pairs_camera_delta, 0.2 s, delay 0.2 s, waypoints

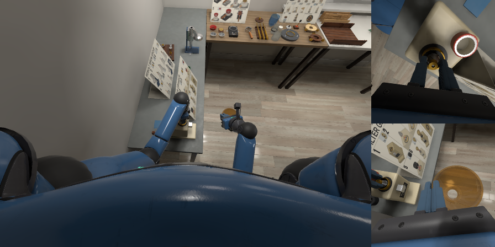R 212 -41 766, -19 -32 93, 97 -24 11, 4. L -21 -26 871, 0 42 91, -37 -84 39, 27. Base. Camera 988, 0 -42 -91

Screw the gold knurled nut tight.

R: position x=+0 y=+0 z=+0 grip=-1 | L: position x=+0 y=-1 z=-3 rotation rx=+0.0 ry=-19.7 rz=-42.6 | base forward=+0 left=+0 turn_left=+0.0
